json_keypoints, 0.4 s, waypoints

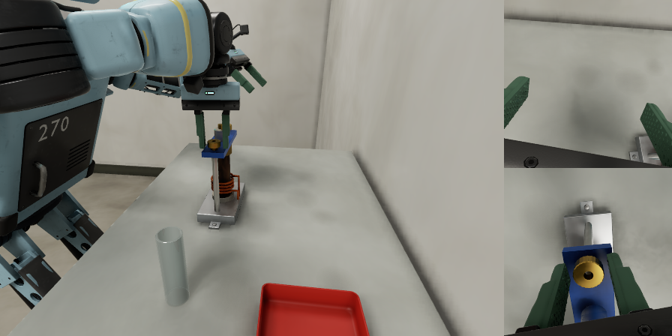R 485 -68 1046, 0 0 -100, -99 -12 0, 38. L 542 248 1118, 73 -16 -67, -23 -97 0, 110. Base. Camera 628 -630 1251, -10 90 -42, 99 11 1
{"right": {"points": [485.2, -68.4, 1165.9, 514.1, -64.5, 1046.0, 456.7, -71.5, 1045.9]}, "left": {"points": [455.4, 268.1, 1198.5, 527.7, 185.0, 1118.0, 557.0, 311.6, 1118.5]}, "base": [0.0, 0.0, 0.000]}

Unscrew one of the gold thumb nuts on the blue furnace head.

{"right": {"points": [485.1, -68.3, 1166.1, 495.1, -66.7, 1046.1, 475.3, -69.2, 1046.0]}, "left": {"points": [454.2, 268.1, 1197.4, 527.7, 184.8, 1118.1, 556.6, 311.5, 1118.3]}, "base": [-0.1, 0.1, 0.000]}
